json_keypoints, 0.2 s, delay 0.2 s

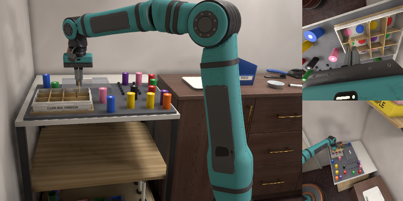R 688 304 123, 8 -3 -100, 28 96 0, 2. Camera -419 592 481, 81 -47 -35, -48 -88 6
{"arm": {"points": [678.1, 306.9, 242.4, 684.6, 292.9, 122.9, 690.7, 314.1, 122.8]}}

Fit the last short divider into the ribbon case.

{"arm": {"points": [665.2, 323.4, 225.8, 672.1, 310.7, 106.2, 677.3, 330.1, 106.2]}}
